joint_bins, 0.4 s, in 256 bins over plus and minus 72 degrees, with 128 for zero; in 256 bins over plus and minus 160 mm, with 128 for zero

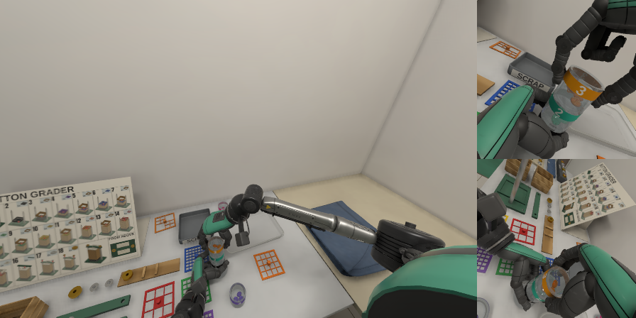R joints 37 51 -49 116 -114 61 168, 413 -96 131, -1 0 -100, 47 88 0, 40, tips 10 18 124, 24 73 126, 6 73 126, -10 43 56, -22 42 51. L joints 17 22 -66 96 -45 -32 150, 416 -113 45, 29 -87 -41, -95 -32 0, 25, tips 15 -24 123, 24 -62 124, 7 -67 124, -11 -44 56, -22 -42 51. Torso joints 333. Base. Camera 104 -35 616, 80 -35 -48, -39 -92 2

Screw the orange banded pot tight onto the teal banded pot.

128 128 128 129 128 128 128 111 116 107 132 130 138 130 128 138 131 128 128 128 128 128 128 128 128 128 128 128 128 128 26 129 127 128 128 128 128 128 128 128 128 128 128 128 128 128 128 128 128 128
